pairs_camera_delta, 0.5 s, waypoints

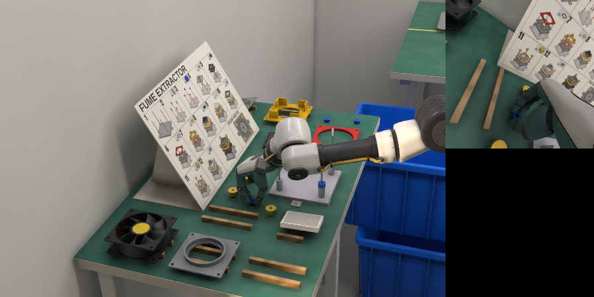R 73 122 1527, 6 86 50, -80 -26 54, 9, tips 15 33 125, 24 57 126, 7 58 126, -10 40 63, -21 39 57. Base. Camera 893, -6 -86 -50

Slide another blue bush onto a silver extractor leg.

position x=-1 y=-18 z=-11 grip=-9 thumb thumb_x=+1 thumb_y=+11 thumb_z=-3 index index_x=-1 index_y=-7 index_z=-2 middle middle_x=-1 middle_y=-6 middle_z=-3 ring ring_x=+0 ring_y=+0 ring_z=-5 little little_x=+0 little_y=+0 little_z=-3 | base forward=+0 left=+0 turn_left=+0.0
